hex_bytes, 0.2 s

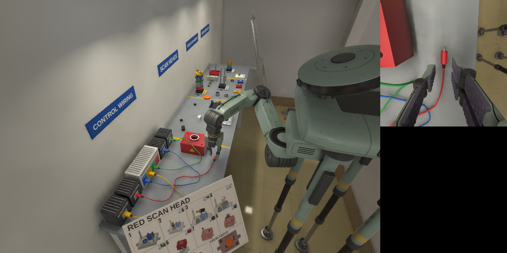R 89 761 750, 4 100 9, 93 0 -36, 27. Base. Camera 1672, -3 61 79, 100 5 0

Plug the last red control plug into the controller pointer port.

8087FC8BC7FA800837C5B800800800
